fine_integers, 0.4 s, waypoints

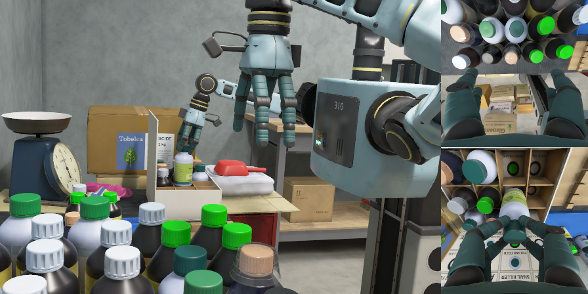R 367 -543 952, 28 2 -96, -3 100 1, 12, tips 19 -14 130, 19 14 130, -19 14 130, -19 -14 130. L 372 288 1137, 0 0 -100, 0 -100 0, 112, tips 19 66 131, 19 -66 131, -19 -66 131, -19 66 131. Base. Camera 570 913 1226, -21 -96 -18, -98 21 6
36728,-54332,95199,-472,28588,186,1174,1873,-1392,13011,1857,1402,13039,-1857,1409,12990,-1857,-1367,13029,37216,28760,113670,-31398,-1,43,11170,1857,6610,13104,1857,-6606,13105,-1857,-6607,13105,-1857,6614,13102,0,0,0

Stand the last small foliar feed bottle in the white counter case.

36728,-54332,88699,-491,28479,33,0,1805,-676,12720,1957,8,12444,-1757,6,12341,-1757,98,12359,37176,28845,113661,-31407,-1,22,11170,1857,6610,13104,1857,-6607,13105,-1857,-6607,13105,-1857,6614,13102,-11,-33,-2
